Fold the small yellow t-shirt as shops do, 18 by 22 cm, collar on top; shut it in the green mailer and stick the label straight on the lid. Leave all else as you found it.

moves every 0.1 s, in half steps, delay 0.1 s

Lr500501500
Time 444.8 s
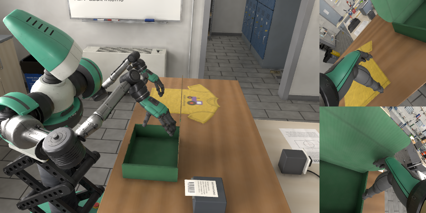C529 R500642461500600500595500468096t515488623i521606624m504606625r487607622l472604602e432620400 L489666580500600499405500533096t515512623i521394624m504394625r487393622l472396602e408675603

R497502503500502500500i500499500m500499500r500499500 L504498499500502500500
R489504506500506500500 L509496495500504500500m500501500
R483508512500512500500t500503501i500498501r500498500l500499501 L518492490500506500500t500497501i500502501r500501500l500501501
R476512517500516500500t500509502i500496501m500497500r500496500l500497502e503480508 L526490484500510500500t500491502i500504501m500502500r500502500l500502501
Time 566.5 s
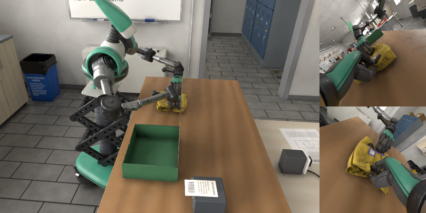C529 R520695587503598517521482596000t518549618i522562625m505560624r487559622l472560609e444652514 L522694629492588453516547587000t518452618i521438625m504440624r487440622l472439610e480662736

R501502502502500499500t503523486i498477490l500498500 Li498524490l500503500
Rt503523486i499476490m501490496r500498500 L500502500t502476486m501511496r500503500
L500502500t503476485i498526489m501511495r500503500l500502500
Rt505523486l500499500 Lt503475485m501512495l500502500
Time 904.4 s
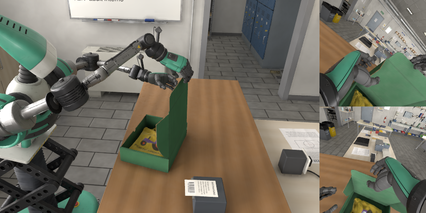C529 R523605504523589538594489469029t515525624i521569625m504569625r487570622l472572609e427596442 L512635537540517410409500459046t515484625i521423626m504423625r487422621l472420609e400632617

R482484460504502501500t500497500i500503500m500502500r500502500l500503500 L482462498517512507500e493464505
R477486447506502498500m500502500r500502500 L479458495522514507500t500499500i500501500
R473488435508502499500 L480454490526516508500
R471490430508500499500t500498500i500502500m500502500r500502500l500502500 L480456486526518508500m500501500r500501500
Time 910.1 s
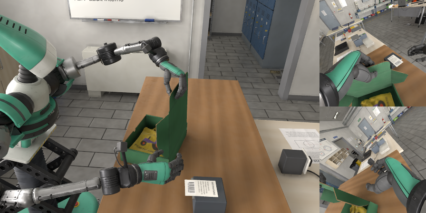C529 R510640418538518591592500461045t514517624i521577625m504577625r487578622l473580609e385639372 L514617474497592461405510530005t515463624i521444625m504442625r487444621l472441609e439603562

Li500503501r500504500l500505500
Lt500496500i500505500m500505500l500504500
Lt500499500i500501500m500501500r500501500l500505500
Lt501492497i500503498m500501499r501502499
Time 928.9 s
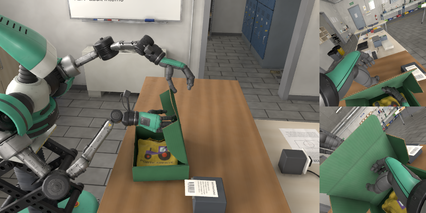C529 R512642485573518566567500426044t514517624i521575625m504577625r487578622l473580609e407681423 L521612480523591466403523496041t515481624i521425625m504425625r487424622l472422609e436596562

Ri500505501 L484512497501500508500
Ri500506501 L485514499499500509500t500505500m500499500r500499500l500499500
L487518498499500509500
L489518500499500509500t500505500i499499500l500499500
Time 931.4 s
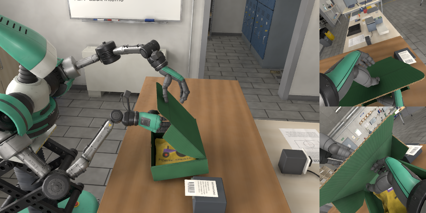C529 R512643485573518566567500426045t514517624i521577625m504577625r487578622l473580609e407681423 L515624479496594465400494496046t514484625i521423625m504423625r487422622l472420609e439600559

R506500500 L509504501501500496500
R509502501 L511504500500500494500
R511502500 L511506500502500493500
R511502500 L513506500502500493500
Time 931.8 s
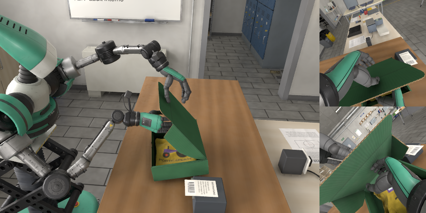C529 R513643485573518566567500426045t514517624i522577625m504577625r487578622l473580609e407680424 L517624479499594465400497496045t514483625i521423625m504423625r487422622l472420609e438600559

R511502500 L513504500502500493500t499504500
R511504500i501503500 L513504502499500492500
R511504500 L513504502499500492500
R511504500 L515506501500500494500t500505500
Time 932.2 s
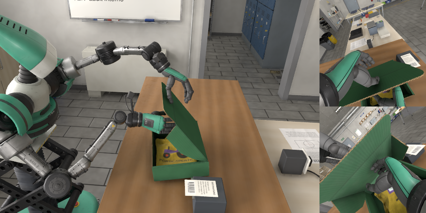C529 R515644485573518566567500426045t514517624i522578625m504577625r487578622l473580609e408680425 L520625479503594465400502496045t514483624i521423625m504422625r487422622l472420609e439600559

R511504500 L515506499502500493500
R511504500e506492494 L513506500502500493500
R511504500e511488488 L513504500502500493500
R510504499e510486486 L513504502500500494500
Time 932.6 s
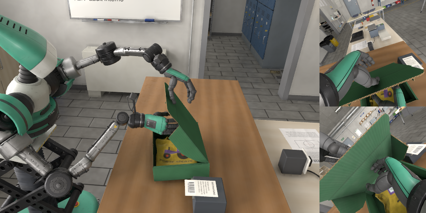C529 R518645486573518566567500426046t514517624i521578625m504577625r487578622l473580609e409679425 L523625479507594465400506496046t515484624i521423625m504422625r487422622l472420609e439601558

R511506500i500502500e509488488 L515506501500500494500
R511504500 L515506501499500492500
R511506500 L513506500501500491500
R508504499 L511504500
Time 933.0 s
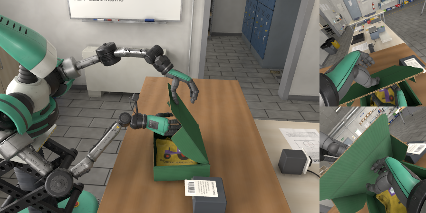C529 R520647485573518566567500426046t514517624i521578625m504577625r487578622l473580609e411677423 L526626479511593465401511496046t515484624i521423625m504422625r487422622l472420609e439602558

R506504500i501501501 L509504501501500496500
R506502500 L507504502501498496500
R504502501 L504502501
L502500499499500498500
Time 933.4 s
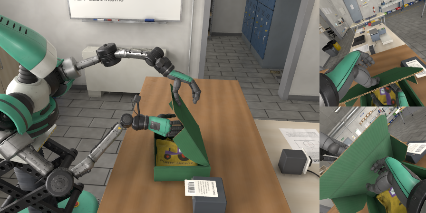C529 R522648485573518566567500426045t514517624i521577626m504577625r487578622l473580609e411677423 L528626480515593466401514496046t515484624i521423625m504422625r487422622l472420609e439602558

Ri500502500 L502502499
hold
hold
L497496499502500499500
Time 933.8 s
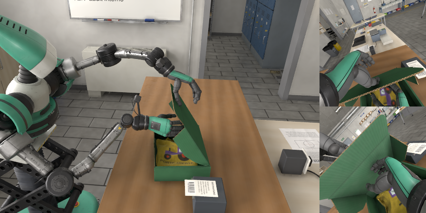C529 R522648485573518566567500426045t514517624i521577626m504577625r487578622l473580609e411677423 L529626480515593466401515496047t515485624i521423625m504422625r487422622l472420609e440603558

L497490499504500499500t500502501
L495482498505498496500
Ri500502500 L490478497505498496500
Ri500501500 L488474496508498497500t500501500
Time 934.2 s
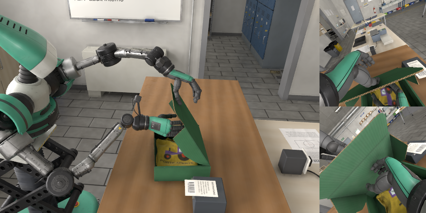C529 R522648485573518566567500426046t514517624i521578626m504577625r487578622l473580609e411677423 L528625480516593468401516496047t515485625i521423625m504422625r487422622l472420609e439602557

Ri500499500 L486470496509498497500
L484468497509498497500t500501499e489476493
L482468498508498497500e489474493
L480468498508500497500t501500499
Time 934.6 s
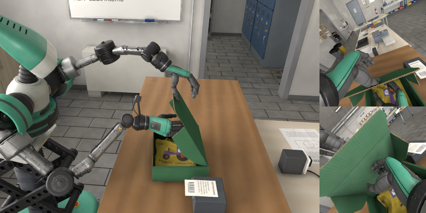C529 R522648485573518566567500426045t514517624i521578626m504577625r487578622l473580609e411677423 L526619479519594473402519496047t515485625i521423625m504422625r487422622l472420609e438598555

L478470497508500497500
R500498500 L478476497507498495500
L477486495507498495500
L473498495507498495500t500501501
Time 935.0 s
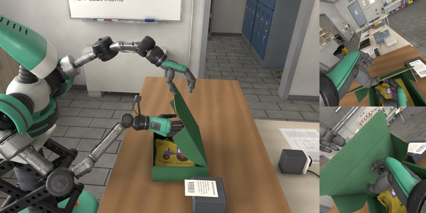C529 R522648485573518566567500426045t514517624i521577626m504577625r487578622l473580609e411677423 L522614479521595478402521496046t516483624i521423625m504422625r487422622l472420609e436594555

L470508493506498494500
L470516492507498491500
L471520491507498491500t500499500r500501500l500501500
L478522493507498491500t500495499i500502500m501502499
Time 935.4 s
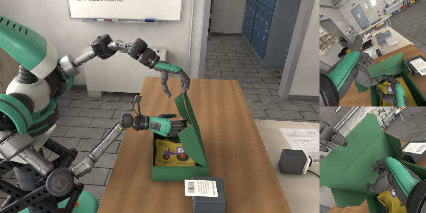C529 R522648486573518566567500426045t514517624i521577626m504577625r487578622l473580609e411677423 L516615478527595483404526496047t515485625i521423625m504422625r487422622l472420609e435592557

L488524496508498487500t500490499i500504500m501503500r500503500l500503500
L497524497509498482500t500486497i500507499m500504499l500502500e496492501
L501524497507498478500t500490499i500505500r500505500l500504500
L504518499507496478500t501492498i500505499m500502499
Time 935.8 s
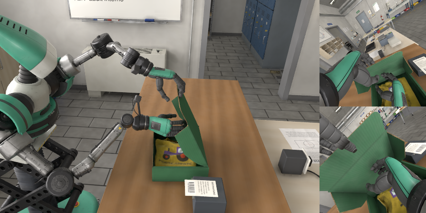C529 R522648485573518566567500426045t514517624i521577626m504577625r487578622l473580609e411677423 L514620477536593489407536496035t516476624i521426625m504425625r487424622l472423609e434591558

L506518500506496481500t500500501i500501500m501500500l500503500
L508514499505498485500t499508502i501499501m500501501l500501500
L508512499503500490500i501498501
Ll500499500
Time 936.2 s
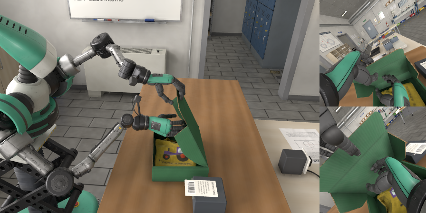C529 R522648485573518566567500426045t514517624i521577626m504577625r487578622l473580609e411677423 L516623477548587494412548496030t516472623i521429625m505426625r487428622l472426609e435591558

Lm500501500
Lr500499500
hold
Li500501500m500501500r500501500l500501500
R494500496
R487500494 L502498499t500498500i500503500m500503500r500503500l500503500
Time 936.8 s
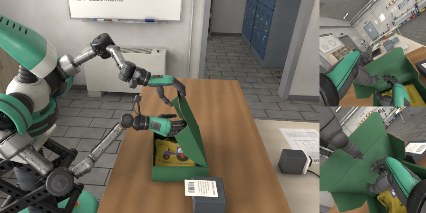C529 R522648485573518566567500426045t514517624i521577626m504577625r487578622l473580609e411677423 L516624477550586494413550496036t515478625i521428625m504427625r487426622l472425609e435592558

R479500488 L504498499502498499500t501496500i499502500m500501500
R471500485 L504498499t501491498i499504499m500502499r500505500l500504500
R466502480 L504498501t501486497i499507499m500503499
R462500477e476510468 L506496500t501488497m500504499r500505500l500505500
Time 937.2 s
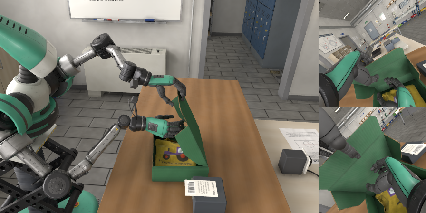C529 R518648483573518566567500426045t514517624i521577626m504577625r487578622l473580609e408678421 L517624477550586495414550496030t515474624i521430625m504429625r487429622l472428609e435592557

R462502475e475508464 L506496500t501489498i500506499r500503499
R461502473 L506496500501500502500t500497499i500502499m500501500r500502499
R462502471 L504496501t500497499i500502499m500501500r500502499
R462502471 L504498499t500501500i501500500m500500501r500501500
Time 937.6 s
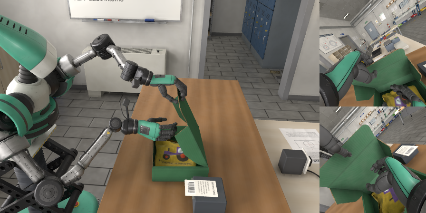C529 R510648478573518566567500426045t514517624i521577626m504577625r487578622l473580609e403681414 L519623477550587496413550496011t516461621i520437624m504433624r487434621l472433609e435592556

R464502470 L504498499t500499500i500502500m500501500
R466502469497498499500t501499500i500501500m500501500r500501500 L503498501502500499500t500502501i500501500m500499500
R469502466492492496500 L503498501t500499499m500500499r500501500
R470502464485484495500t500498500l500501500e464476428 L502498499t500501500i500499500
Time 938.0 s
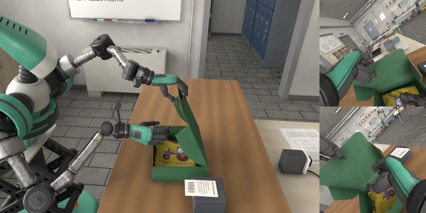C529 R503649472573518566567499426045t515517624i521577626m504577625r487578622l473580609e396682408 L520623477549587496413549496011t516461621i521437624m504433624r487435621l472433609e435592555

R469500460480480492500m500501500e461462418 L502498499t500498500i500501500
R467500459480480492500t500498500i500501500m500501500r500501500l500502500e457456418 L502498499i500503499m500503500l500501500
R467500459480480492500t500499500 Lt500496499i500505499r500501500l500503500
R468502458480478492500t500499500i500502500m500502500r500502500 L502498499t500499500i500503500
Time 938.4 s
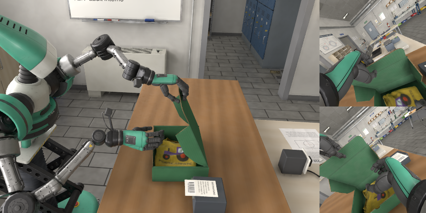C529 R496649464566523572575487435048t515515624i521578626m504578625r487579622l473581609e388676393 L520623477550587496413550497010t516460621i521437624m504433624r487436621l472433609e435592555

R470500455480478490500t500499500m500501500 Lt500497499i500503500m500502500l500503500
R471500453480480492500m500502500l500501500 Lt500501500i500501500m500501500
R472502455480480492500t500499500m500501500 L500498500t500498499i500502499r500501500
R474502456480480492500t500498500i500501500r500501500l500502500 Lt500501500i500500499
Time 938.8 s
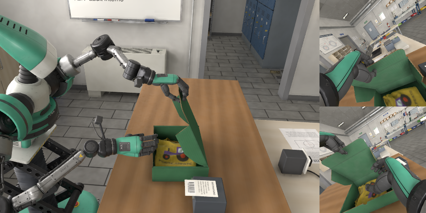C529 R490650455556530577582474450051t515514624i521580626m504580625r487580622l473582609e378663378 L521622477550587496413549497005t516458621i521440624m504437624r487436621l472437609e435592555

R478502455480480492500m500501500 Lt500498500i500502499
R480502456480480492500i500502500r500502500 L500498500t500501501i500499500
R481502458480478492500 Lt500499500i500502500r500501500
R484500461480480492500t500498500i500502500m500502500r500502500l500501500 L500500500t500498499m500501500
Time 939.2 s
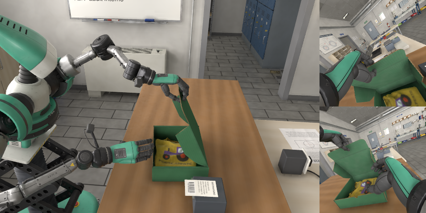C529 R484651446547538579587463466054t515512624i521581626m504581625r487581622l473584609e370647370 L521622477550587496413550497004t516458621i521440623m504437624r487437621l472437609e435593555

R491500467483482493500 Lt500495498i500505499m500503500l500501500
R495500472485486495500t500499500l500501500 Lr500501500l500502500
R495500472487488494500 Lt500496499
R493502473487486494500t500499500i500501500m500501500r500501500l500501500 Li500504499m500502500l500502500
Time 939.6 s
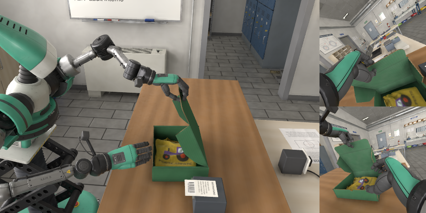C529 R482651439539546580588455483057t515511624i521583626m504583625r487583622l472585609e367633367 L521622477550587496413550497001t516456620i521441624m504439624r487438621l472438609e435593555

R491504469483482493500 Lt500496499r500501500
R492504465478480493500t500498500i500502500m500502500r500502500l500502500 Li500505499
R491506463476478491500m500501500 Lt500495499m500502500l501501500
R492506465478476491500t500498500i500502500m500502500r501502500l500500501 Li499505499r500501500
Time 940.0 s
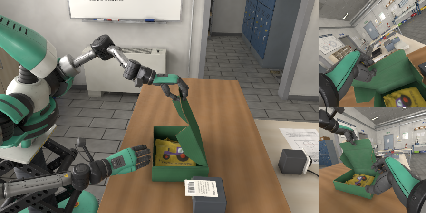C529 R480652432533553578586449499059t515510624i521584626m504584625r487584622l472586609e366629366 L521622477550587496413550497000t516456620i521442624m504440624r487439621l472439609e435593555

R493506467478476491500l500501500 Lt501494498i499506498m500502499
R494504466478478491500t500498500i500502500m500502500r500502500l500502500 Lm500503499
R494504466478478491500 Lt501493497r500502500l500501500
R494504466478478491500t500498500i500502500m500502500r500502500l500502500
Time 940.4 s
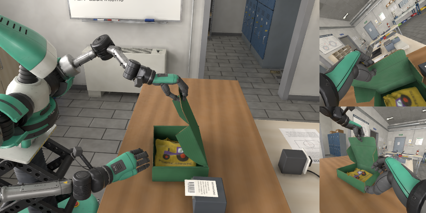C529 R478654425524564573581445521062t515508624i521586626m504586625r488586622l472588609e366629366 L521622477550587496413550497000t516456621i520442624m504441624r487439621l473439609e435593555

R495504468478478491500
R496506470478478491500t500498500i500502500m500502500r500502500l500501500 Lm500502499
R496506470478478491500 Lr501502499l500501500
R496506472478478491500t500498500r500502500l500501500
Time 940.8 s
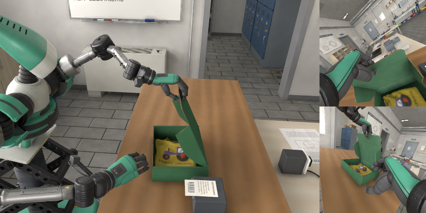C529 R477655418518574565572445542066t515507624i521588626m504588625r488588622l472590609e369629367 L521622477550587496413550497000t516456621i520442624m504441624r487440622l472439609e435593555

R498504475480480492500m500501500
R499504479485484495500i500501500m500501500 Lr500501500l500502500
R499502485488490496500
R499502490492494496500
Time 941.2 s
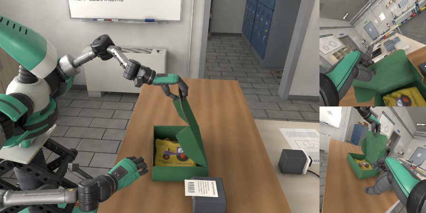C529 R476657412514581557562448559069t515505624i521589626m504589625r488590622l472590609e373629367 L521622477550587496413550497000t516456621i520442624m504441624r488440621l472439610e435593555

Ll501502499
R500500500500498500500 Ll501503499
Ll501502499
Lt501492497
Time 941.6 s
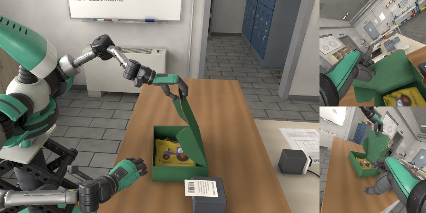C529 R476657411513583554560450563069t515505624i521589626m504589625r488590622l472590609e374629368 L521622477550587496413550497000t516456621i520442624m504441624r488440622l472440609e435593555

R500500500 L498500501
L496500501l500501500
L492500501
L486498503500500500500
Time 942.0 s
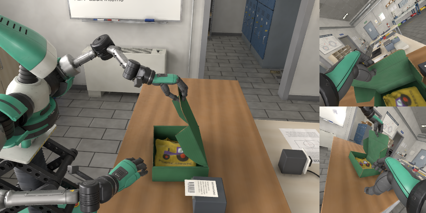C529 R476657411513583554559450563069t515505624i521589626m504589625r488590622l472590609e374629368 L520622477550587496413549497000t516456621i520442624m504441624r488440622l472440609e435593555

L482498502500502500500
L475498502e492488513
L473498503500502500500
L473498503500504500500
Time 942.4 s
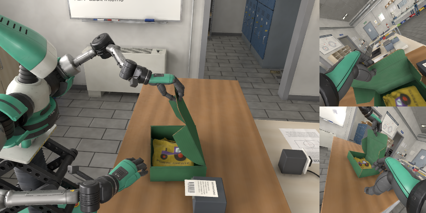C529 R476657411513583554559450563069t515505624i521589626m504589625r488590622l472590609e374629368 L516622477550587496413550498000t516456621i520442624m504441624r488441622l472440609e435591557

L475500502l500501500
L475500502500504500500
L473498503
L473498503500504500500
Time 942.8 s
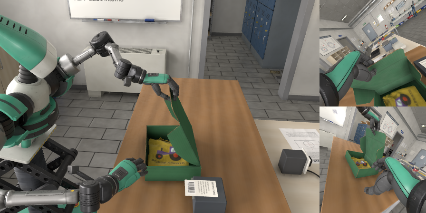C529 R476657411513583554560450563069t515505624i521589626m504589625r488590622l472590609e374629368 L511622478550587494413550500000t516455621i520442624m504441624r488441622l472441609e433590560

L473498503i500507498r500502499l501502500
L473500501500504500500
L473498503t501492497
L475498502498502501500r500501500l500502499e491490512
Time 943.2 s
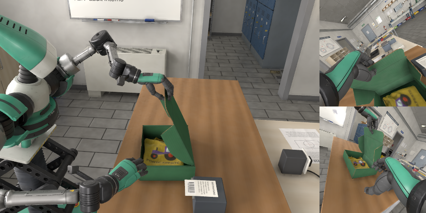C529 R476657411513583554559450563069t515505624i521589626m504589625r488590622l472590609e374629368 L506622478550586493413550503000t517455621i521442624m504441624r488442621l473442610e432590564

L475500502499504503500m500502500
L473500503501504502500t501491496l499501500
L473500503500504500500i500508498r500501500l499500500
L473498503
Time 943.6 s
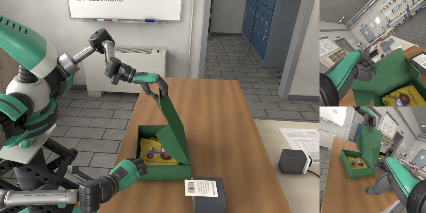C529 R476657411513583554560450563069t515505624i521589626m504589625r488590622l472590609e374629368 L501622479549587492413549504000t517455621i521442625m504442625r488442621l472443609e431588566

L473500503500502500500l500501500
L473500503500504500500t500490496m500502499r500501500
L475500502
L475498502500504500500
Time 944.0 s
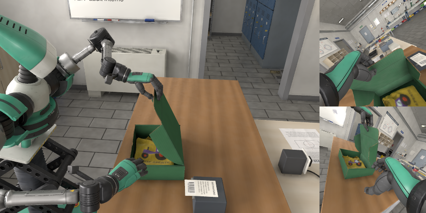C529 R476657411513583554559450563069t515505624i521589626m504589625r488590622l472590609e374629368 L495622479549587490413550506000t517455621i521442625m504442625r488442621l472443609e430588569

L475498502i499509497m500503499r500502499
L477498502500502500500e492492507
L482500502501502502500e492492507
L485500501
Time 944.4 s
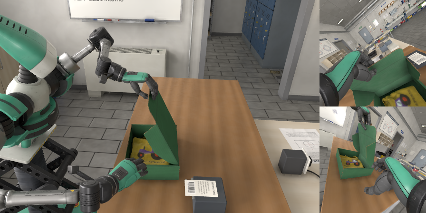C529 R476657411513583554559450563069t515505624i521589626m504589625r488590622l472590609e374629368 L491622479549587490414550508000t517456622i521442625m504442625r487443621l472443609e429587571

L492500501500502500500t500489496r501500500l501502500
hold
L498500501
hold
